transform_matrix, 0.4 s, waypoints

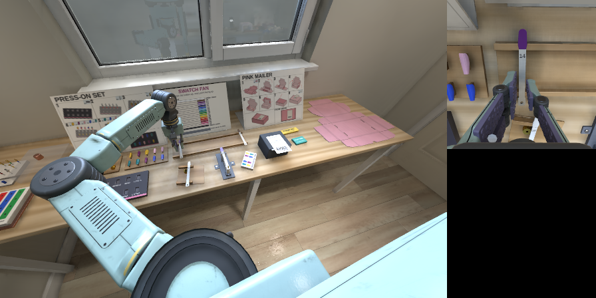R 786 -1 51, -1 0 -100, -9 -100 0, 14. Base. Camera 230 -28 589, 63 -24 -74, -35 -94 0
matrix: 0.996 -0.090 -0.007 0.786 -0.090 -0.996 -0.004 -0.001 -0.007 0.004 -1.000 0.051; gripper: 0.014
base: 0.000 0.000 0.000

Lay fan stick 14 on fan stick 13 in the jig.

matrix: 0.996 -0.090 -0.001 0.786 -0.090 -0.996 -0.001 -0.002 -0.001 0.002 -1.000 0.031
